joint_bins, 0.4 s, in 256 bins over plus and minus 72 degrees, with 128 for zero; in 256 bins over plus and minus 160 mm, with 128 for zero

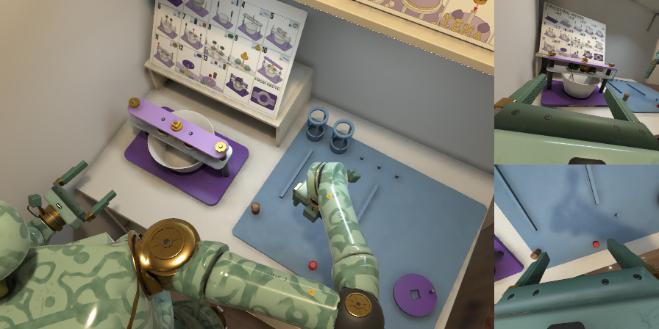R joints 86 133 -101 124 -119 85 25, 127 -561 978, 0 1 -100, -86 -51 -1, 110. L joints -4 3 -26 111 88 -43 116, 390 -64 979, 48 -88 4, -88 -48 -1, 110. Torso joints 375. Base. Camera -190 -333 2025, 43 -9 -90, -29 -96 -4

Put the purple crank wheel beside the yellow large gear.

130 138 117 106 137 116 99 255 128 128 128 128 128 128 128 255 128 128 128 128
